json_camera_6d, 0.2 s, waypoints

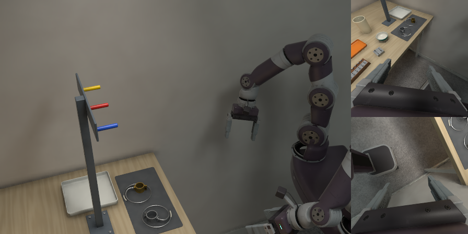R 254 73 1598, -13 94 32, -99 -11 -8, 94. L 256 318 1233, -62 28 73, 67 -30 68, 94. Base. Camera 1154, 0 -82 -57
{"right": {"position": [0.254, 0.073, 1.598], "rotation": [0.043, 0.331, -0.943, -0.991, -0.106, -0.082], "gripper": 0.094}, "left": {"position": [0.256, 0.318, 1.233], "rotation": [-0.410, -0.912, 0.000, 0.669, -0.301, 0.680], "gripper": 0.094}, "base": [0.000, 0.000, 0.000]}

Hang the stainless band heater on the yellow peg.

{"right": {"position": [0.250, 0.075, 1.597], "rotation": [0.041, 0.333, -0.942, -0.992, -0.102, -0.079], "gripper": 0.094}, "left": {"position": [0.253, 0.321, 1.233], "rotation": [-0.415, -0.910, -0.001, 0.670, -0.306, 0.677], "gripper": 0.094}, "base": [0.035, 0.010, -0.065]}
